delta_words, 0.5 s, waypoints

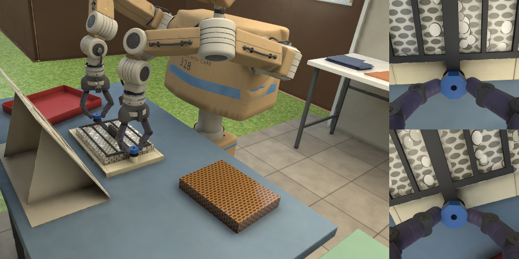R -296 507 1053, 0 100 0, -94 0 -33, 22, tips 0 -20 145, 0 19 146. L -133 506 844, 0 100 0, 79 0 61, 22, tips 0 19 145, 0 -19 146. Base. Camera 570, 4 45 89, 100 -9 0

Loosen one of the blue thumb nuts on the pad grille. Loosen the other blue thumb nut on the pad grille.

R up 4 cw 19 open 10t500494500i500505500 L up 4 cw 19 open 9t500504500i500496500 B500500500
